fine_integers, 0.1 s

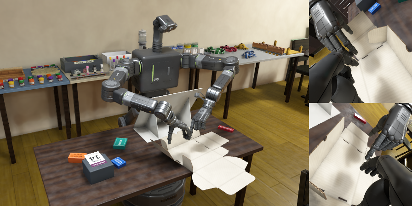R 525 -151 125, 5 1 -100, -8 100 0, 89, tips 15 -5 124, 21 99 125, 4 99 125, -12 100 122, -28 98 106. L 500 -1 125, 5 1 -100, -25 97 -1, 71, tips 15 12 123, 16 -106 124, 6 -43 74, -10 -40 67, -22 -39 61. Base. Camera 1576 -886 885, -80 45 -40, 48 88 3
52475,-15113,12502,-1191,30904,105,8903,1492,-507,12415,2062,9893,12530,412,9898,12511,-1225,9954,12163,-2774,9755,10588,50041,-121,12467,-3912,30645,-9,7149,1465,1200,12298,1567,-10562,12373,635,-4336,7449,-1001,-4029,6689,-2186,-3864,6062,0,0,0

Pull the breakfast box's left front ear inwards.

52472,-15119,12491,-1191,30912,109,8909,1508,-537,12374,2080,9938,12475,413,9904,12506,-1231,9955,12169,-2801,9896,10562,50035,-121,12454,-3912,30646,-9,6823,1465,900,12399,1467,-10162,12473,627,-4314,7519,-1014,-4020,6695,-2175,-3892,5948,-6,17,3
